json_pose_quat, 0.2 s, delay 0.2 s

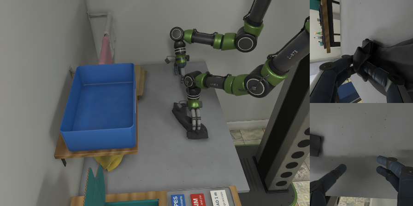R 433 -300 91, 0 0 -100, 17 -99 0, 60, tips 0 -39 145, 12 38 147, -12 37 146. L 394 43 39, 0 85 -53, 0 -53 -85, 0, tips 0 6 142, 12 -10 145, -12 -8 145. Base. Camera 599 876 1001, -1 -73 -68, -100 4 -3
{"right": {"position": [0.433, -0.300, 0.091], "rotation": [0.001, -0.996, -0.086, 0.000], "gripper": 0.060, "thumb": [0.000, -0.039, 0.145], "index": [0.012, 0.038, 0.147], "middle": [-0.012, 0.037, 0.146]}, "left": {"position": [0.394, 0.043, 0.039], "rotation": [0.485, -0.874, 0.000, 0.000], "gripper": 0.000, "thumb": [0.000, 0.006, 0.142], "index": [0.012, -0.010, 0.145], "middle": [-0.012, -0.008, 0.145]}, "base": [0.000, 0.000, 0.000]}

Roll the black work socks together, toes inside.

{"right": {"index": [0.012, 0.038, 0.146], "middle": [-0.012, 0.038, 0.146]}, "left": {"position": [0.395, 0.034, 0.037], "rotation": [0.485, -0.875, 0.000, -0.001], "thumb": [0.000, -0.010, 0.134], "index": [0.012, 0.005, 0.138], "middle": [-0.012, 0.006, 0.139]}}
